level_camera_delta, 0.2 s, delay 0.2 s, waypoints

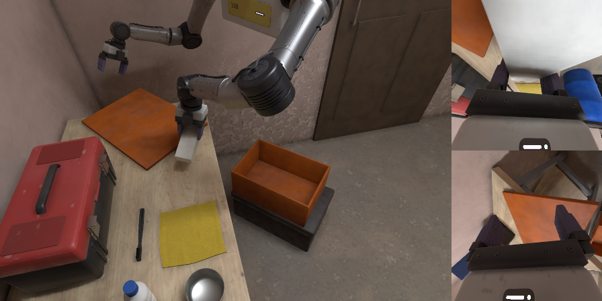R -556 603 1151, -38 82 -42, 53 57 63, 94. L -164 638 732, -16 98 -14, 97 12 -23, 56. Base. Camera 1629, -5 71 71, 100 6 0

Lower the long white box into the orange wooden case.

R500500500502500499500 L543498550508454488487 B500500500
